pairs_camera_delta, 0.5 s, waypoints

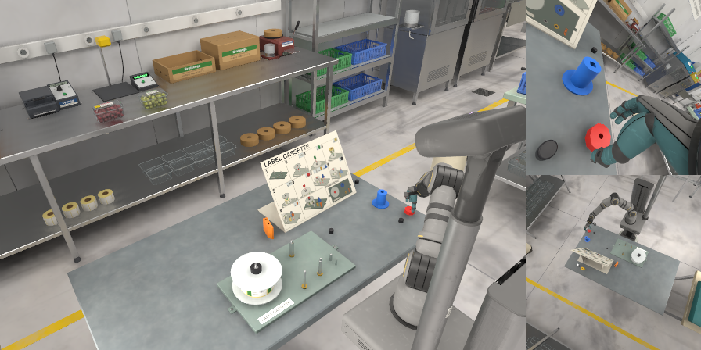R 614 124 1609, 4 84 55, 4 -55 83, 55, tips 13 6 105, 18 74 105, 3 73 105. Base. Camera 1062, -4 -83 -55

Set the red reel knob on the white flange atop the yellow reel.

position x=+1 y=+21 z=+14 grip=+1 index index_x=+0 index_y=+0 index_z=+0 middle middle_x=+0 middle_y=+0 middle_z=+0 | base forward=+0 left=+0 turn_left=+0.0
